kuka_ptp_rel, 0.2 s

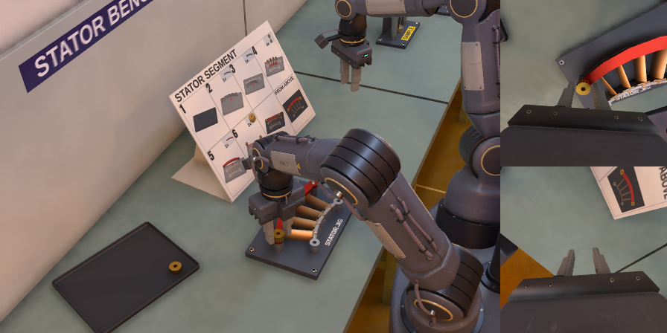R joints -24 18 -44 88 -7 73 108, 442 -359 150, 0 0 -100, 83 -56 0, 34. L joints -4 24 16 107 -29 60 6, 420 138 67, 0 0 -100, -51 -86 0, 34. Torso joints 480. Base. Camera -8 985 1039, 38 -67 -64, -89 -45 -6

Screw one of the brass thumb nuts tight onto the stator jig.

L: PTP_REL {A1 -3.62, A2 -0.32, A3 -4.52, A4 -0.07, A5 1.92, A6 -0.64, A7 21.17}
